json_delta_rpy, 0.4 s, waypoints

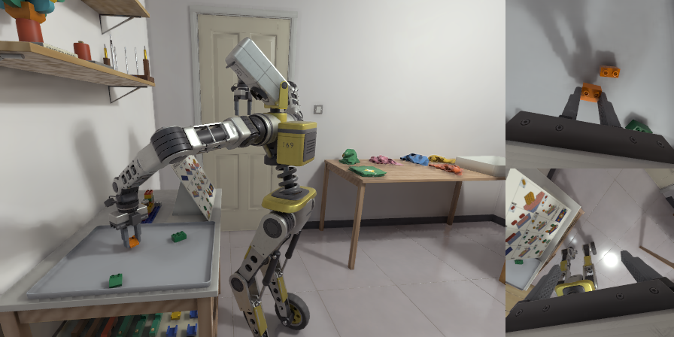R 345 -205 466, 0 0 -100, 0 -100 0, 110. L 314 518 38, 0 0 -100, -2 -100 0, 31. Base. Camera -447 936 503, 52 -82 -25, -84 -54 1

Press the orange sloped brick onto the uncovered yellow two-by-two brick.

{"right": {"position": {"x": 0.0, "y": -0.1, "z": 0.0}}, "left": {"position": {"x": 26.6, "y": -21.6, "z": 60.7}, "rotation": {"roll": 0.2, "pitch": 0.5, "yaw": 20.3}, "grip": 0.19}, "base": {"forward": 0.0, "left": -0.1, "turn_left": 0.0}}
